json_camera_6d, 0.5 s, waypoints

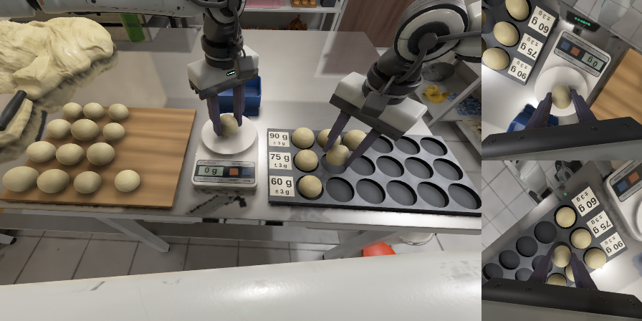R 227 -16 452, 0 56 83, -66 -62 42, 45. L -32 -88 487, -1 56 83, -83 46 -32, 48. Base. Head -4 56. Camera 419, 0 -56 -83
{"right": {"position": [0.227, -0.016, 0.452], "rotation": [-0.747, 0.549, -0.374, -0.664, -0.620, 0.417], "gripper": 0.045}, "left": {"position": [-0.032, -0.088, 0.487], "rotation": [0.562, 0.688, -0.459, -0.827, 0.463, -0.318], "gripper": 0.048}, "base": [0.000, 0.000, 0.000], "head": [-0.069, 0.977]}

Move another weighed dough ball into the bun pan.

{"right": {"position": [0.229, -0.002, 0.471], "rotation": [-0.747, 0.549, -0.374, -0.664, -0.620, 0.418], "gripper": 0.043}, "left": {"position": [-0.031, -0.084, 0.491], "rotation": [0.563, 0.685, -0.462, -0.827, 0.468, -0.313], "gripper": 0.045}, "base": [0.000, 0.000, 0.000], "head": [-0.069, 0.976]}
